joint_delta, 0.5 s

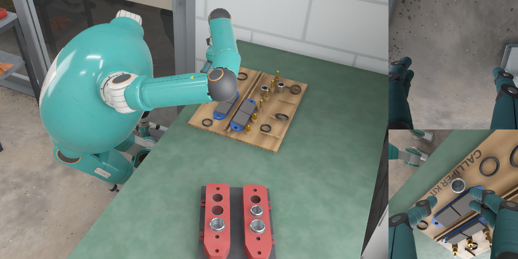R joints 135 58 -70 116 114 -96 68, 407 -64 934, 0 0 -100, 93 38 0, 52, tips 0 -35 146, 12 34 147, -12 34 146. L joints 11 37 -45 66 -164 26 -46, 85 354 217, 0 0 -100, 0 -100 0, 126, tips 0 75 145, 12 -74 147, -12 -74 147. Torso joints 310. Base. Camera 242 -1273 1812, 5 73 -68, 100 -7 0

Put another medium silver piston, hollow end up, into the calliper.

R493478494496480514507501t500500500i500501500m500500500 L500500500500500499500500 B500500500
